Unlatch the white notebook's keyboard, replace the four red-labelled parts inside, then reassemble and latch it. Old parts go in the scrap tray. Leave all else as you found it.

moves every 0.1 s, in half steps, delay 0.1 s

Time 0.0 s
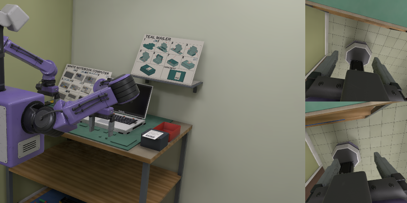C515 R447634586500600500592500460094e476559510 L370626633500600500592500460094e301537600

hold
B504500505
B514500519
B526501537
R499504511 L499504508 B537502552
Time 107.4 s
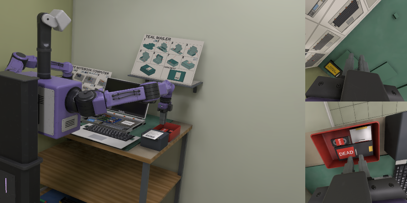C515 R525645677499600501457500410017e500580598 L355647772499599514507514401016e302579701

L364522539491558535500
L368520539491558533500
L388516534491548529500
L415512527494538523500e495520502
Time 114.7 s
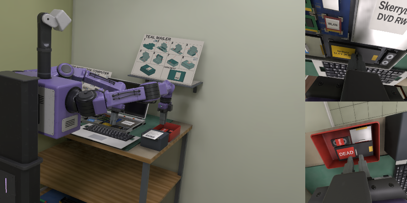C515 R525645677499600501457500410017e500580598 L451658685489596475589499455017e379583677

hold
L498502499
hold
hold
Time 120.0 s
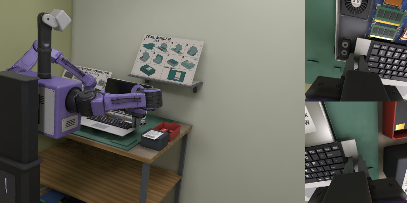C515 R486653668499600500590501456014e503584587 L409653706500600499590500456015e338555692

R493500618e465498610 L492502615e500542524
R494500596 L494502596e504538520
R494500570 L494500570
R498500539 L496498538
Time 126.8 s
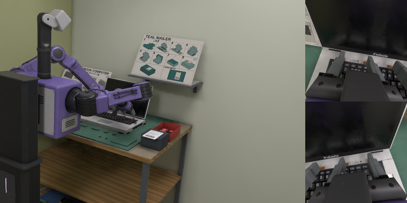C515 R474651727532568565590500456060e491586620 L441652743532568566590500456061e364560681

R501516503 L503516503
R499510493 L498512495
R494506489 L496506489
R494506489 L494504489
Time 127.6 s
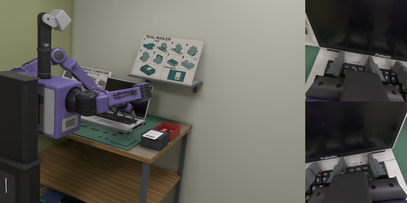C515 R474653726533568566590500456060e491586620 L440654743532567566590500456061e364561681

R484458467497500501500e513482475 L482458468
R474442437495500502500e522472457 L466444440497500503500
R467438408486500507500 L448438417486500507500
R467438388475500511534 L434438404477500512534
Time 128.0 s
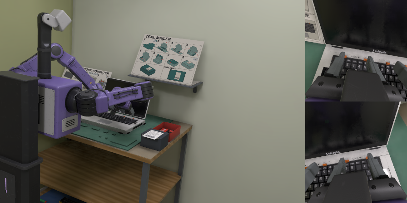C515 R471646719532570565590500456060e493584616 L437647736532569565590500456061e361555679

R467440379469500515500 L425440400469500515500
R469442380467500516500e519460430 L422444401467500516500
R472452397470500513500 L433454415469500515500
R479464420475500511500 L449464433477500512500
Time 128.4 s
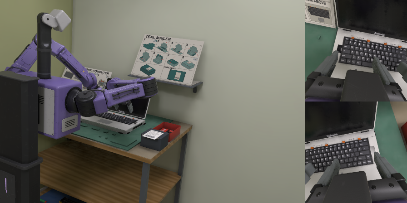C515 R465635699525582552590500456094e497575603 L424636719526581552590499456094e347541674

R488480453 L472480461485500509500
L488492483
hold
hold
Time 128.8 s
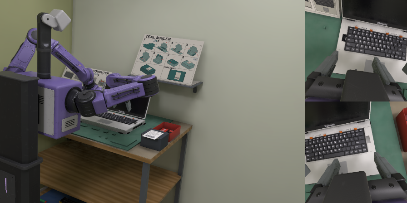C515 R463632691522586545590500456094e498572598 L419632712522586545590500456094e338537674

hold
hold
hold
L497500501
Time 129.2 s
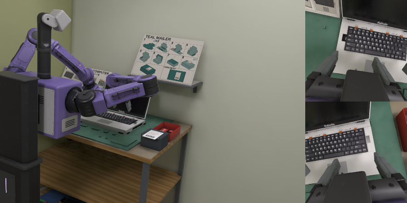C515 R463632691522587545590500456094e498572598 L419632712522587545590500456094e338538674

hold
hold
hold
hold
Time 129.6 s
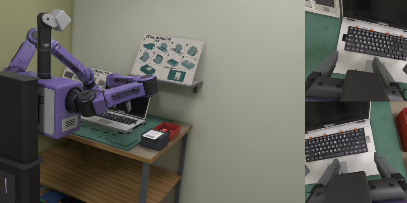C515 R463632691522587545590500456094e498572598 L418632712522587545590500456094e338538674

hold
hold
hold
hold
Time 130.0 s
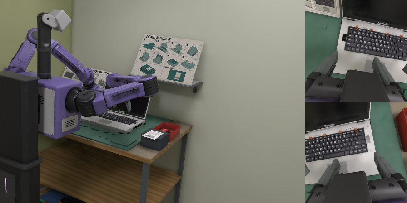C515 R463632691522587545590500456094e498572598 L418632712522587545590500456094e338538674

hold
hold
hold
hold
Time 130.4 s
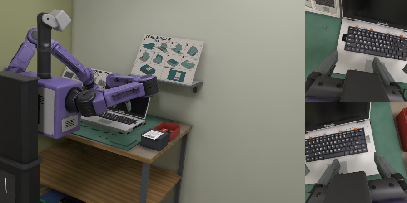C515 R463632691522587545590500456094e498572598 L418632712522587545590500456094e338538674

done
